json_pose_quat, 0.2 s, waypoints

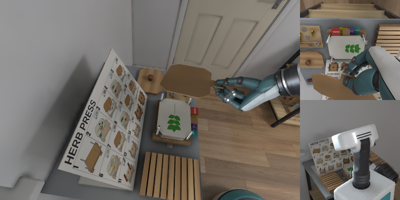R 490 -504 299, 64 -70 -32, -11 33 -94, 0, tips 15 41 124, 23 54 125, 7 54 125, -10 42 56, -22 42 51. Base. Camera 746 -232 608, -11 -58 -80, -99 9 8
{"arm": {"position": [0.490, -0.504, 0.299], "rotation": [0.248, -0.238, 0.777, -0.527], "gripper": 0.000, "thumb": [0.015, 0.041, 0.124], "index": [0.023, 0.054, 0.125], "middle": [0.007, 0.054, 0.125], "ring": [-0.010, 0.042, 0.056], "little": [-0.022, 0.042, 0.051]}, "base": [0.000, 0.000, 0.000]}

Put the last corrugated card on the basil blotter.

{"arm": {"position": [0.485, -0.510, 0.289], "rotation": [0.228, -0.353, 0.728, -0.541], "thumb": [0.017, 0.061, 0.116], "index": [0.022, 0.045, 0.121], "middle": [0.006, 0.044, 0.120], "ring": [-0.011, 0.042, 0.056], "little": [-0.021, 0.042, 0.051]}}
